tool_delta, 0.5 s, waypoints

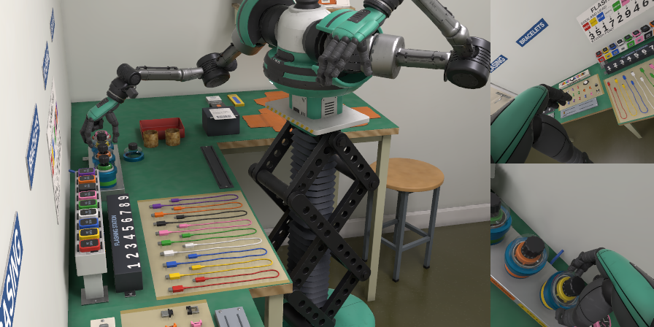R -440 734 1884, 1 100 2, -91 2 -41, 60, tips 15 9 124, 24 84 126, 6 84 126, -10 40 64, -22 40 57. L 206 355 1293, 0 100 0, 88 0 48, 96, tips 15 12 123, 21 -106 124, 4 -106 125, -13 -107 122, -28 -104 102. Base. Camera 1634, 0 39 92, 100 0 0

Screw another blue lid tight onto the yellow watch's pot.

R500501499498500378501t500500500m501500500r500500502l500500502 L500501500500500500500 B500500500
